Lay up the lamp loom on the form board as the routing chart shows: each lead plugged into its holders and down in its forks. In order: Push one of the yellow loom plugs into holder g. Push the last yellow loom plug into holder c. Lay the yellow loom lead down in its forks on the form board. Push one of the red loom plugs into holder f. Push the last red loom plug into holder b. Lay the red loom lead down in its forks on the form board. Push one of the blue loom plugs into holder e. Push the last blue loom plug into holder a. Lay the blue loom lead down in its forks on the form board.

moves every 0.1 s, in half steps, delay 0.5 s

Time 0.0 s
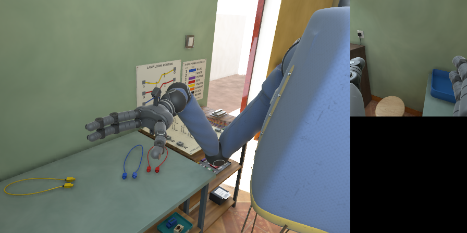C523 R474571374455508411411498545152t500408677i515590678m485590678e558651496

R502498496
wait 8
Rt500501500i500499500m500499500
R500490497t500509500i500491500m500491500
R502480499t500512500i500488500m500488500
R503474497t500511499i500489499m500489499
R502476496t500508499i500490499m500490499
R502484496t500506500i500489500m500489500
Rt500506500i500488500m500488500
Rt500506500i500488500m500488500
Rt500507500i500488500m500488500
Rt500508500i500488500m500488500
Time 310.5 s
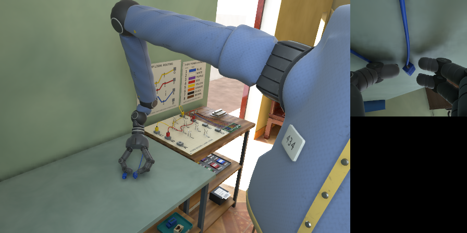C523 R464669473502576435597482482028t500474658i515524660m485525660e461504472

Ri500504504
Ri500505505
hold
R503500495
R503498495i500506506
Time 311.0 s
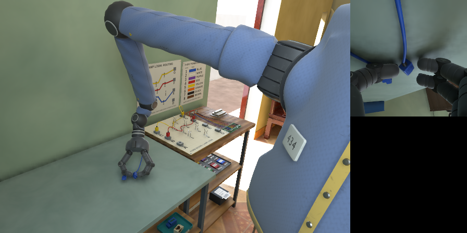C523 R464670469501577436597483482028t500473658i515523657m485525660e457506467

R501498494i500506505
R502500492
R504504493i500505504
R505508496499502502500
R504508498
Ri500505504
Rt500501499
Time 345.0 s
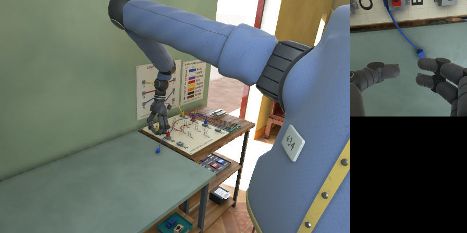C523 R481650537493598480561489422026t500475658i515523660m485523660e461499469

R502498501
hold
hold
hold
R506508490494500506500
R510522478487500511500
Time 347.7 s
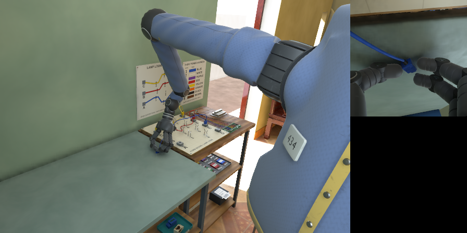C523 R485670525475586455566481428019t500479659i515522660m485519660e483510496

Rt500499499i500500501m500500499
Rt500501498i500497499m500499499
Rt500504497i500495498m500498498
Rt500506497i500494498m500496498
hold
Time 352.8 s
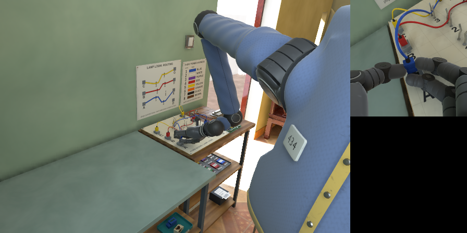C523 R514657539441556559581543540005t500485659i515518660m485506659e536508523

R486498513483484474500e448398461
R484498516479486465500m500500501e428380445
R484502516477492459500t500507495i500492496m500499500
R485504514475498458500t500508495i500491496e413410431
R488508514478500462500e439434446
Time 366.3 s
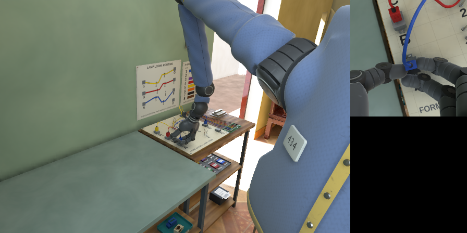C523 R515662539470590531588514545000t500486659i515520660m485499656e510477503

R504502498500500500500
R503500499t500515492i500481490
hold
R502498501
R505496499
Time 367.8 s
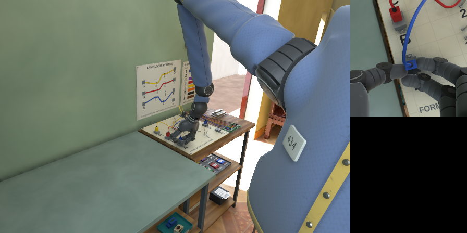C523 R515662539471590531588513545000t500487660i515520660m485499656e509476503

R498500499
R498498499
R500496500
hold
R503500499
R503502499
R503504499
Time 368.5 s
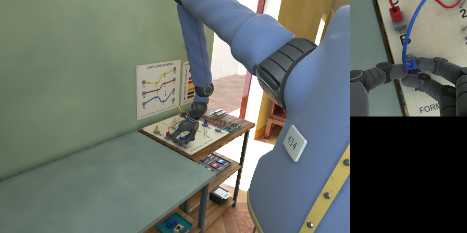C523 R515662539471590531588513545000t500487659i515520660m485499656e509476503

hold
R502502501
R502500504
hold
R505498503
R505496503
R504498500
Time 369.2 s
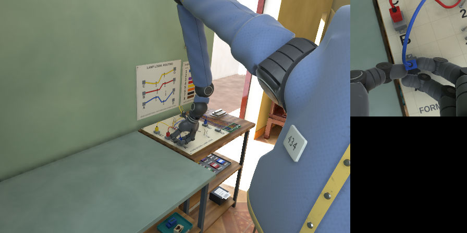C523 R515662539471590531588513545000t500487659i515520660m485499656e509477503

R504500498
R504502498
R504504498
R504504500
R507502500
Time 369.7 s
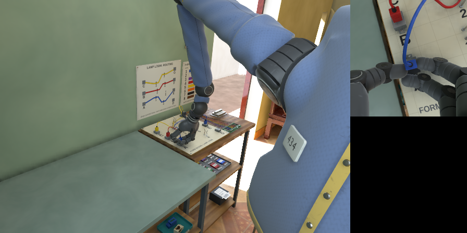C523 R515662539471590531588513545000t500487659i515520660m485499656e509477503

R508500498
R508500498
R508498498
R506496497
R505498496
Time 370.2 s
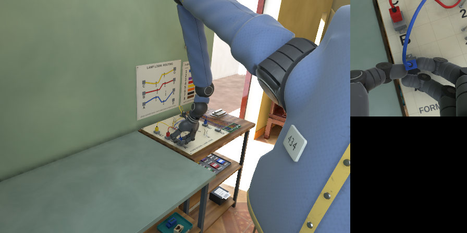C523 R515662539470590531588513545000t500487659i515520660m485499656e509477503

R505500496
R504502498
hold
R505504496
R506502494
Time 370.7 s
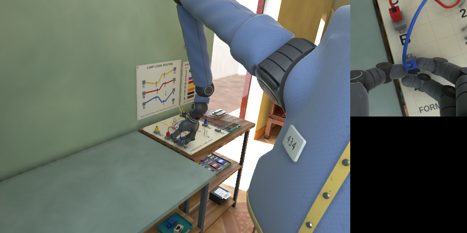C523 R515662539470590531588513545000t500487660i515520660m485499656e509477503

R504500493
R504500498
hold
R504502498
hold
R504504498
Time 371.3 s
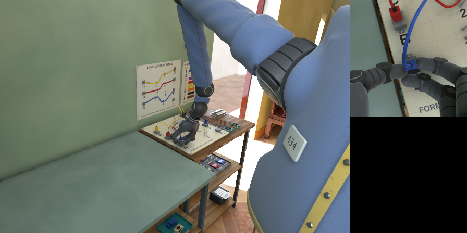C523 R515662538471590532588513545000t500487659i515520660m485499656e509477503

hold
R500500496
hold
R500500493
R499496495
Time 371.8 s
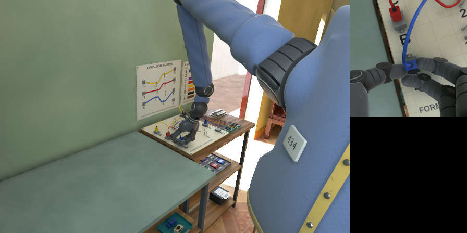C523 R515662539471590532588513545000t500487659i515520660m485499656e509477503

R500498500
hold
R501500498
R501502498
hold
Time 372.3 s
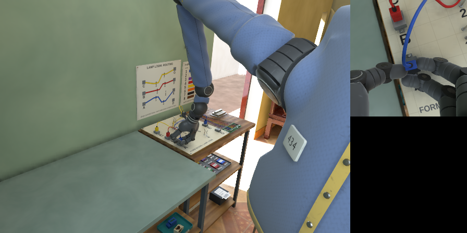C523 R515662538471590532588513545000t500487659i515520660m485499656e508476502

R499504497
R497502498
R496498500
R500500500
R503500499
R503502499
hold
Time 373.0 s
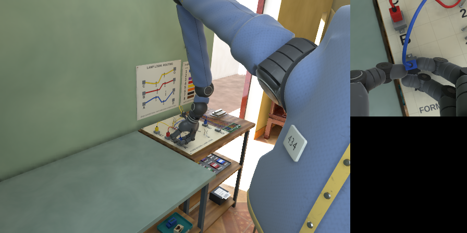C523 R515662539471590532588513545000t500487659i515520660m485499656e508477502

R501504498
hold
R499500502
R498500503
R498498503
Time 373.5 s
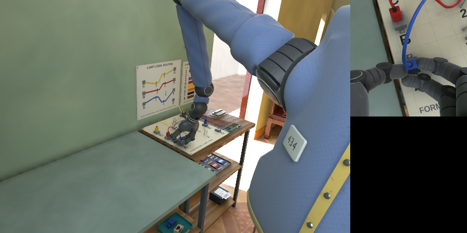C523 R515662539471590531588513545000t500487659i515520660m485499656e508477503

R500496504
R502498501
R504500498
R504502498
hold
R503504499
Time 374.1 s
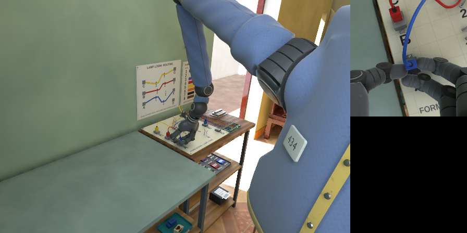C523 R515662539471590531588513545000t500487659i515520660m485499656e508477502

R503502502
R505500503
R505498503
R507496504
R505496503
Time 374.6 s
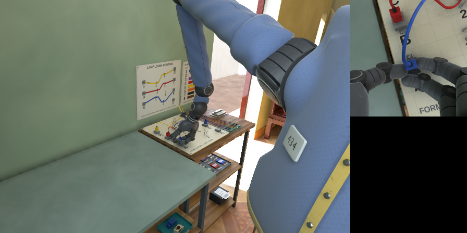C523 R515662539471590531588513545000t500487659i515520660m485499656e508477503

R503500499
R504502498
R504502498
R504504498
R505504499
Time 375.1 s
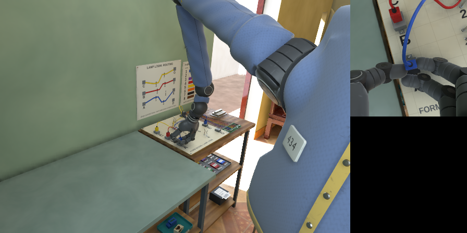C523 R515662539471590531588513545000t500486660i515519660m485499656e508477502

R507500500
R510500499
R512498500
R508496498
R504498498
R502500497
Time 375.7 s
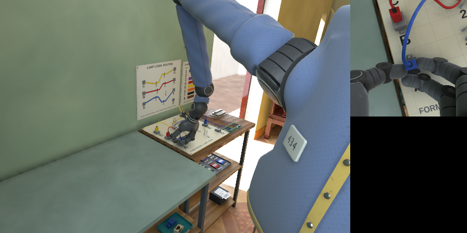C523 R515662539470590531588513545000t500486659i515519660m485499656e508477503

R504502498
R504502498
R504504498
R506502497
R507500495
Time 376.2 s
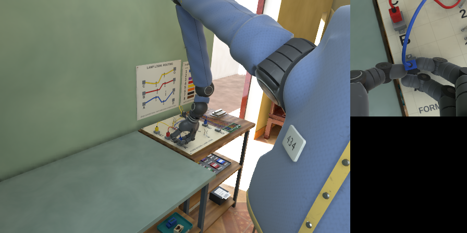C523 R515662539471590531588513545000t500486660i515519660m485499656e508477502

R510500494
R508496493
R505496496
R502498497
R502500497
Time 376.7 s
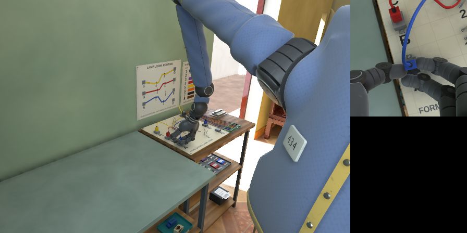C523 R515662539471590532588513545000t500486660i515519660m485499656e508477502

R502502497
hold
hold
R503500495
R502498492
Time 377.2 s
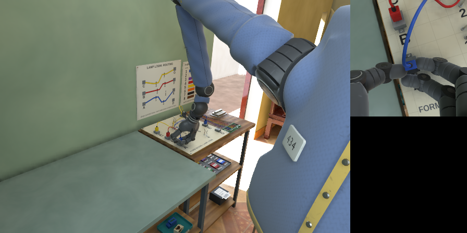C523 R515662539471590531588513545000t500486660i515519660m485499656e508477502

hold
R501496491
R501496494
R499498497
R501500498
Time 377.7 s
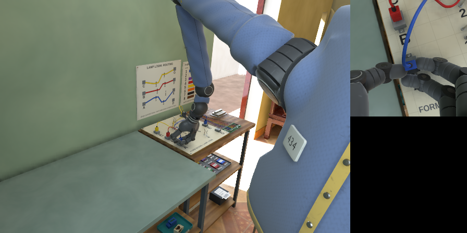C523 R515662538471590532588513545000t500486660i515519660m485499656e508477502

hold
R501502498
R500502496
R499502495
R497500494
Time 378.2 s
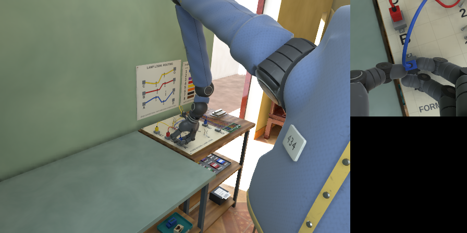C523 R515662538471590532588513545000t500487660i515520660m485499656e507477502

R498498496
R501500498
hold
R501502498
hold
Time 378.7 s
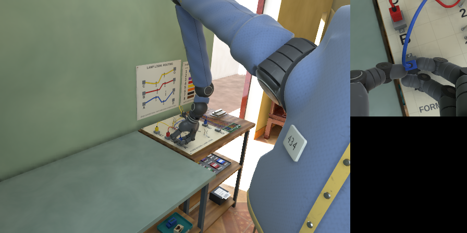C523 R515662538471590532588513545000t500487660i515520660m485499656e507477502

hold
R497500498
R495500497
R495498497
R494496499
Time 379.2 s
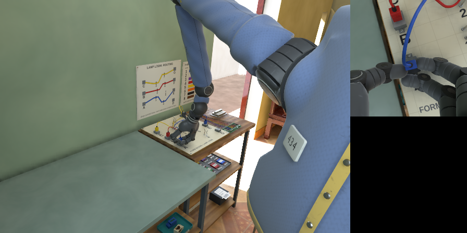C523 R515662538471590532588513545000t500487660i515520660m485499656e507477502

R496496500
R500498500
R501500498
R501502498
R501504498
R498504499
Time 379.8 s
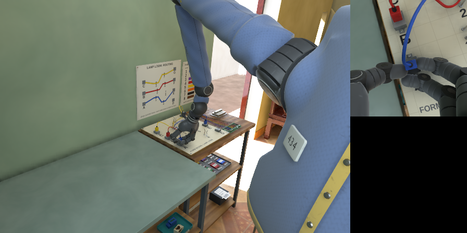C523 R515662539471590531588513545000t500487659i515520660m485499656e507477502

R497500501
R495498501
R498500499
R501502498
R504502498
hold
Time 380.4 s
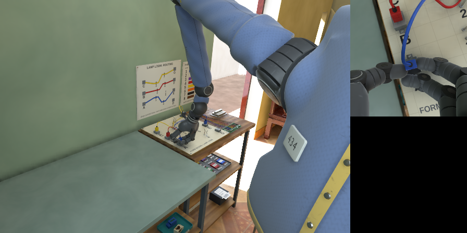C523 R515662539471590532588513545000t500487659i515520660m485499656e507477502

R501504498
R501502498
R502500501
R498498503
hold
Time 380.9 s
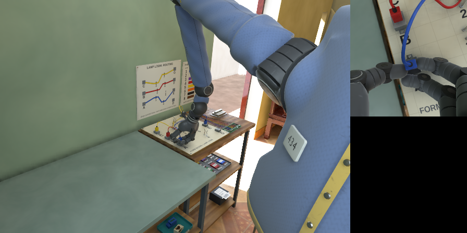C523 R515662539471590532588513545000t500487659i515520660m485499656e507477502

R501498503
hold
hold
R501500503
R502502501
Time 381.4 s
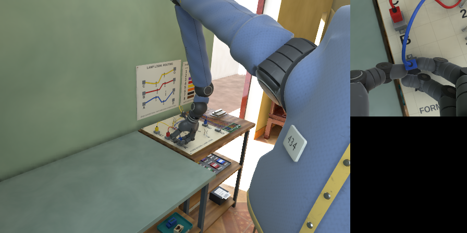C523 R515662539471590531588513545000t500487659i515520660m485499656e507477502

R503504499
R503506499
R503510499
hold
R503510499
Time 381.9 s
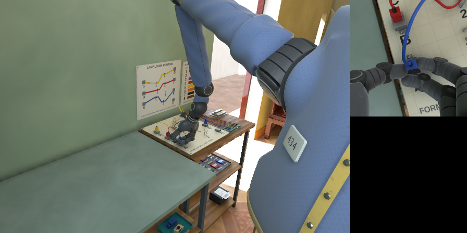C523 R515662539471590531588513545000t500487659i515520660m485499656e507477502

hold
hold
R504508498503502502500
R504510498507502504500
R505510496509500505500
R505510496509500505500t500516490i500483494
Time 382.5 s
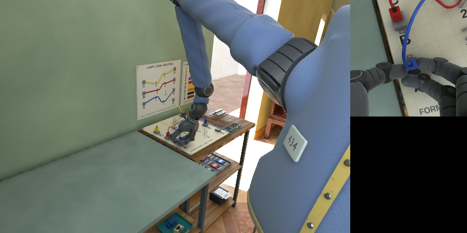C523 R515662539471590532588513545000t500487659i515520660m485499656e507478502

hold
hold
hold
R503504499t500512492i500486495m500499499
R502500501502500501500t500509494i500488496m500502501
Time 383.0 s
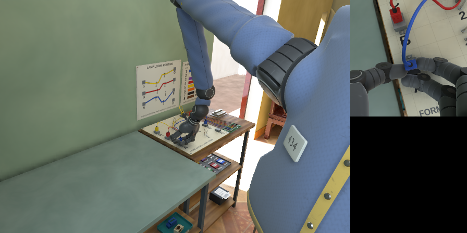C523 R515663539468587537588513546000t500486659i515520660m485499656e508480504

R501498503t500507495i500490497m500503501
R501498503498500499500t500506496i500491497m500504502
R501496503492502493500t500505497i500492498
R501496503487502486500t500504498i500493498m500504503
R499496502481504480500i500494498e471482474
R499496502478504478500t500504498m500501501
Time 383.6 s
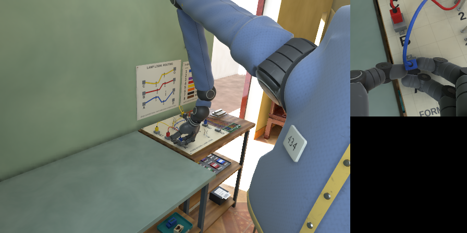C523 R515663539467586538588513546000t500487659i515520660m485499656e509481504

R499496502474506476500t500504498m500502501
R499496502475506474500t500503498
R500496500479504476500i500495499
R502496501483504481500
R503496499490504490500
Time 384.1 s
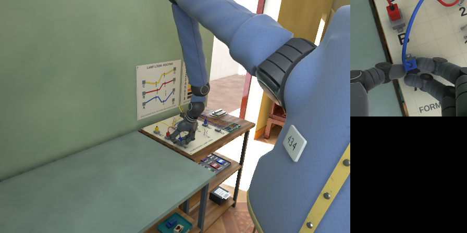C523 R515663539479594527590508543003t500486659i515519660m485504658e503475498

hold
hold
hold
hold
R504498498t500503499
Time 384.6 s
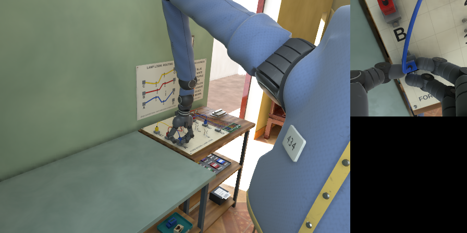C523 R515662539497599511592499538004t500485659i515519661m485505659e496473493

R505498496i500495498
R506498494
hold
hold
hold
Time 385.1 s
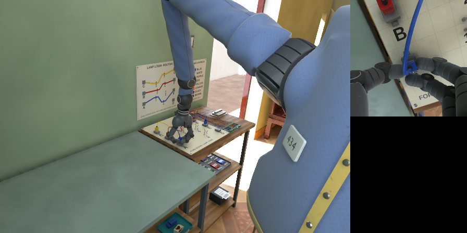C523 R515662539497599511592499538004t500485659i515519661m485505659e496473493

R501500498t500507497i500493497m500498499
Rt500512494i500489495m500494497
R502500497t500516490i500485492m500490494
R502500497i500484492
hold
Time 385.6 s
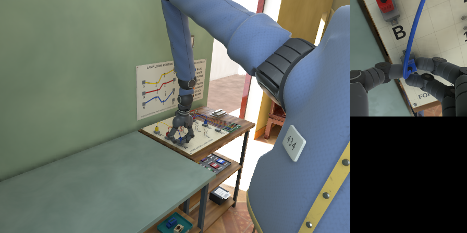C523 R516662538497599511593499538004t500485659i515518661m485505659e496473493

Rt500513492i500483492
R502500497
hold
hold
hold
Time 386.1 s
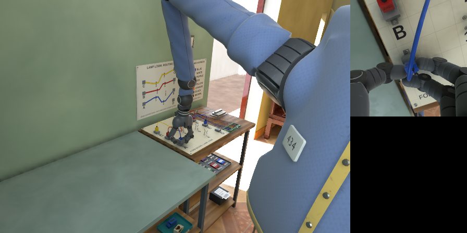C523 R515663538497599511593499538000t500488658i515519660m485500656e495474493

R501502498
R501504498
R503506499e506514513
R503508499e508516514
R503508499e506516513
R502510497e505518512
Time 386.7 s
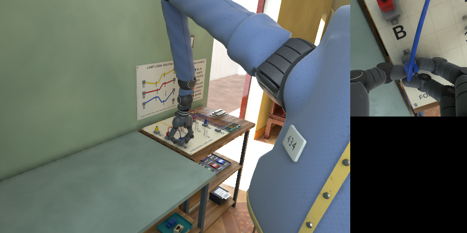C523 R515663538497599511593499538000t500488658i515519660m485500656e495474493

Re503516511
Rt500512494i500482492
hold
hold
R504508498
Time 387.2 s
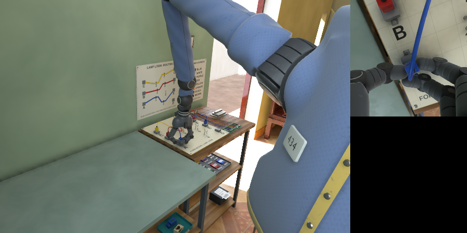C523 R515663538497599511593499538000t500489657i515519659m485499656e496474493

R502510497
R502512497
hold
R502510497t500513493i500484495
hold
hold
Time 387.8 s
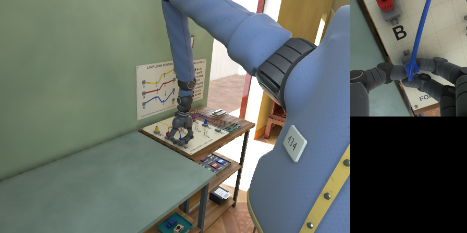C523 R515664538497599511593498538000t500489657i515519659m485499656e496475494

R504512498
R504514498
hold
hold
R504506498t500510495i500486496m500498499
R504498498t500507498i500489498m500500501
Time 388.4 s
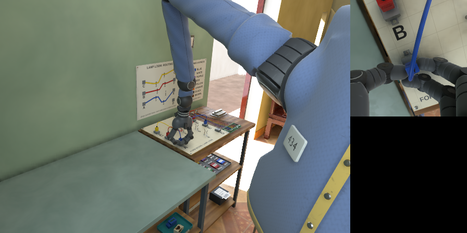C523 R515664538497599511593498538000t500489656i515519659m485499656e496475494

Rt500505499i500490498m500502502
R502500497t500504499i500491498m500502502
Rt500503499i500492498m500503502
hold
R501496498t500502499i500493498
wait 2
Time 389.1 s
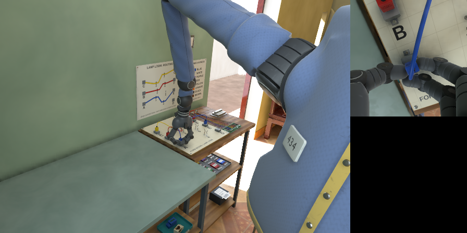C523 R515664538497599511593498538000t500488658i515520660m485501657e495475493

Rm500501500
R501496498
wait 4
R502498497t500502499i500497499
R504502498t500499500i500500501
Rt500498500i500502500m500502500
Rt500497500i500503500m500503500
Rt500496500i500504500m500505500
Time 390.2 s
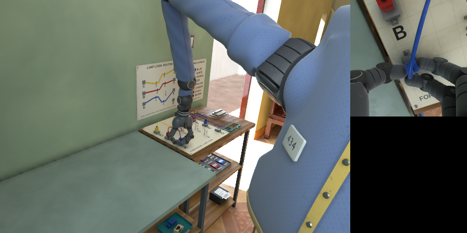C523 R515663538497599511593499538002t500487658i515520661m485504659e495474493

Rt500491500i500508500m500513500
Rt500491501i500508500m500513501
Ri500508501
Rt500499500i500501500m500505501
Rt500501500i500495500
